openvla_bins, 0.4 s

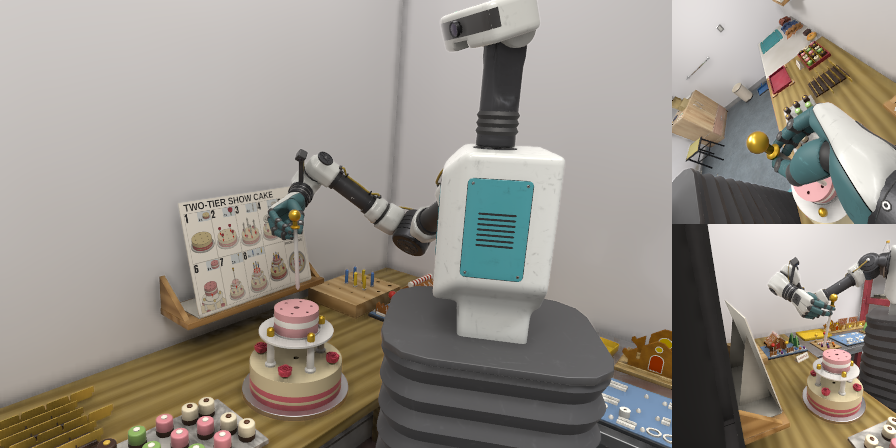R -98 16 1161, 39 59 -71, -92 26 -28, 6, tips 14 34 124, 23 55 125, 6 55 125, -10 43 55, -22 42 51. Base. Camera 691, 4 -97 -25

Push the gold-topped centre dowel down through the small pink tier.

132 140 113 106 111 134 0 128 128 128 128 128 128 128 128 128 128 128 128 128 128 128 128 128 128
